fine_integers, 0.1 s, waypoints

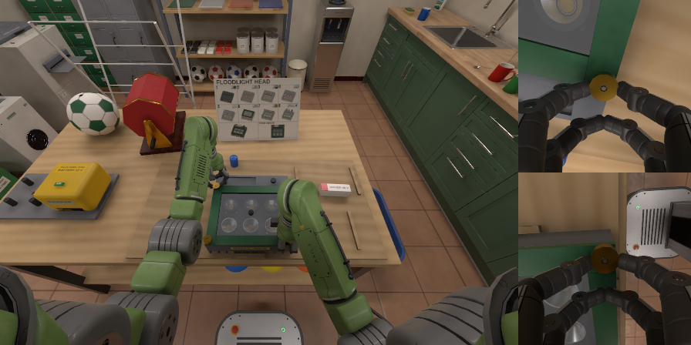R 355 -82 120, -1 1 -100, -100 3 1, 20, tips 17 -17 146, 18 19 146, -18 5 141, -18 -5 141. L 583 170 120, 0 0 -100, -23 97 0, 20, tips 19 17 146, 18 -19 146, -18 -5 141, -18 5 141. Base. Head 0 52. Camera 111 2 774, 62 0 -79, 0 -100 0
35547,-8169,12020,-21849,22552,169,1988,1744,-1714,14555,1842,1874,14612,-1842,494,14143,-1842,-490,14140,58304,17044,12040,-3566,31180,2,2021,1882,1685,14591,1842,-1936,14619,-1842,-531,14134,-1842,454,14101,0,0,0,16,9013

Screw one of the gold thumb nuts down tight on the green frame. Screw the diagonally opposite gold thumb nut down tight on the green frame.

35523,-8351,12052,-21989,22436,49,2137,1744,-1814,14555,1842,2006,14641,-1842,594,14143,-1842,-590,14140,58138,16951,11999,-3509,31228,6,2232,1882,1786,14591,1842,-2036,14619,-1842,-631,14134,-1842,554,14101,9,-5,4,34,8977
